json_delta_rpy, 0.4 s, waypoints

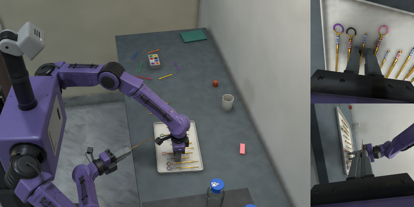R 391 34 100, 82 57 0, 1 0 100, 2. L 608 67 17, 0 0 -100, -6 100 0, 17. Camera 491 -1011 1364, 1 73 -69, 100 -2 0

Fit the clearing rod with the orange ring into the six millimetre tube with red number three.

{"right": {"position": {"x": -0.1, "y": 0.1, "z": 0.0}, "grip": 0.00}, "left": {"position": {"x": 0.0, "y": 0.6, "z": 9.4}}}
